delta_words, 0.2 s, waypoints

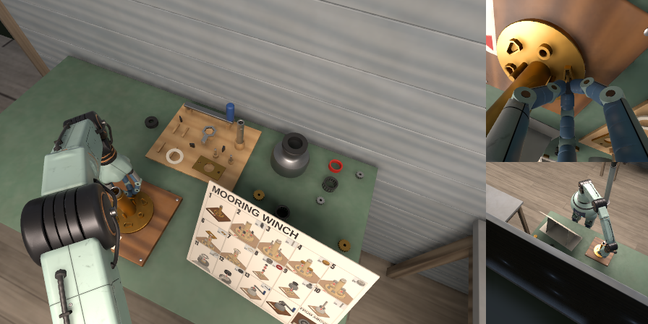R -317 801 367, 18 96 -20, 50 9 86, 4, tips 0 -9 147, 10 6 147, -8 5 146. Base. Camera 867, 3 86 51, 100 -4 0

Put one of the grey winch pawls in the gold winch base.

R down 3 near 1 tipright 1 close 4t500507497i492492494m506498497
